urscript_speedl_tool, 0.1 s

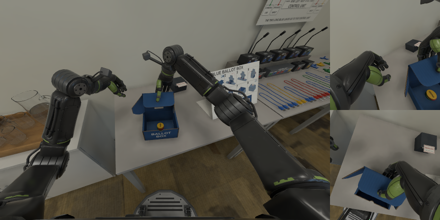R -39 370 440, -23 83 -51, -11 50 86, 48, tips 15 13 124, 21 75 125, 4 78 125, -12 78 122, -27 76 109. L -201 324 431, 38 89 26, 12 23 -97, 20, tips 15 -30 124, 21 -65 126, 4 -64 125, -13 -65 122, -28 -67 109. Base. Head 0 46. Camera 571, 0 72 69, 100 0 0

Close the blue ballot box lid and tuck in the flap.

speedl(in_tool([0.000, 0.000, 0.000, 0.00, 0.00, 0.00]), a=5) # right
rq_move(165) # right
set_thumb([0.000, 0.000, 0.000]) # right
set_index([0.000, 0.000, 0.000]) # right
set_middle([0.000, 0.000, 0.000]) # right
set_ring([0.000, 0.000, 0.000]) # right
set_little([0.000, 0.000, 0.000]) # right
speedl(in_tool([-0.089, -0.036, 0.022, -0.13, 0.37, -0.22]), a=5) # left
rq_move(202) # left
set_thumb([0.000, 0.000, 0.000]) # left
set_index([0.000, 0.000, 0.000]) # left
set_middle([0.000, 0.000, 0.000]) # left
set_ring([0.000, 0.000, 0.000]) # left
set_little([0.000, 0.000, 0.000]) # left
set_base([0.000, 0.000, 0.00])
set_head([0.00, 0.00])
